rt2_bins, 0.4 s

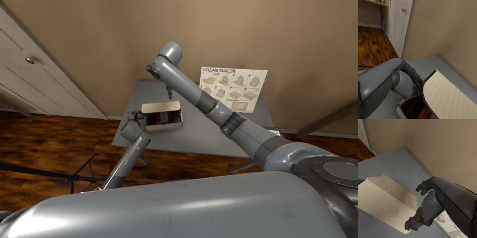R 584 -7 1061, -31 0 -95, 95 0 -31, 84, tips 16 -3 124, 28 97 125, 6 97 125, -17 97 121. L 554 171 919, 61 -51 -60, -50 -84 20, 6, tips 17 -31 125, 24 -55 126, 6 -53 125, -13 -48 121. Base. Head -6 58. Camera 118 -7 1524, 53 -5 -85, -10 -99 0

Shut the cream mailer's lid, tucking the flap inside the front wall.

0 124 141 97 129 155 133 14 128 125 128 129 132 128 128 131 128 127 132 128 128 128 128 128 128 128 255 128 128 128 128 128 128 128 128 128 128 128 128 128 128 128 128 128
